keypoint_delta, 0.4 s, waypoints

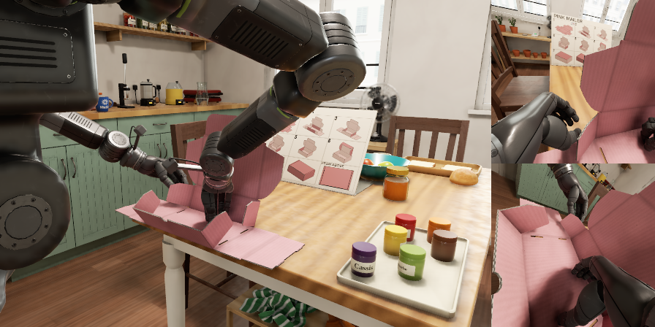R -80 336 815, 0 100 1, -14 -1 99, 76, tips 13 -1 124, 20 89 125, 4 90 125, -12 93 122, -27 94 107. L -188 309 1003, 60 71 -38, -54 1 -84, 11, tips 15 -34 124, 21 -60 125, 4 -60 125, -12 -61 122, -28 -63 109. Base. Camera 353, 0 22 97, 100 -1 0

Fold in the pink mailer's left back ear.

R500512498498499501499501492t502504501i501502500m500502501r500500500l500500500 L500490435512499513509499525t500502501i500500500m500500501l500500500 B500500500
